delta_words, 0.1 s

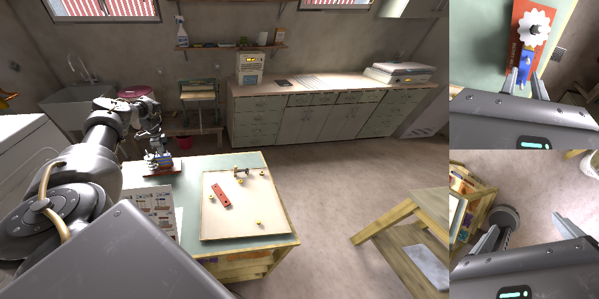R 613 342 -26, 0 100 0, 82 0 -57, 110. L -362 603 659, 0 100 0, -18 0 98, 29. Base. Head 35 41. Camera 1545, 0 66 75, 100 0 0

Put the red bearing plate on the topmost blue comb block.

R near 1 L right 17 up 46 near 10 cw 6 B500500500
